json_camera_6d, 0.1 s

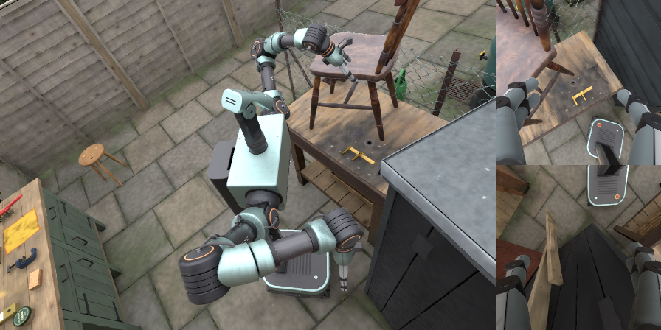R 277 279 796, 28 58 77, 15 -81 56, 126, tips 0 -75 146, 12 74 147, -12 74 147. L 415 -384 1105, 76 31 57, 8 83 -56, 105, tips 0 62 146, 12 -61 147, -12 -61 147. Camera 1334, -28 -58 -77
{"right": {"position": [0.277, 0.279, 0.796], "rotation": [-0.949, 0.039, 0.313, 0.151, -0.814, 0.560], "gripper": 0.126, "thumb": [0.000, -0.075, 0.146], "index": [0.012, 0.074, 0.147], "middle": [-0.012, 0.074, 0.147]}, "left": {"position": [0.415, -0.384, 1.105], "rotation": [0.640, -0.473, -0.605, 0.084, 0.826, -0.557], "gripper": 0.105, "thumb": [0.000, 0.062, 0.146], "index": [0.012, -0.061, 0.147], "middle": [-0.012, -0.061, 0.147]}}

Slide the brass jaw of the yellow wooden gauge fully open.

{"right": {"position": [0.278, 0.278, 0.796], "rotation": [-0.949, 0.039, 0.312, 0.151, -0.814, 0.560], "gripper": 0.126, "thumb": [0.000, -0.075, 0.146], "index": [0.012, 0.074, 0.147], "middle": [-0.012, 0.074, 0.147]}, "left": {"position": [0.446, -0.349, 1.143], "rotation": [0.710, -0.474, -0.522, 0.127, 0.814, -0.566], "gripper": 0.090, "thumb": [0.000, 0.056, 0.146], "index": [0.012, -0.050, 0.147], "middle": [-0.012, -0.050, 0.147]}}
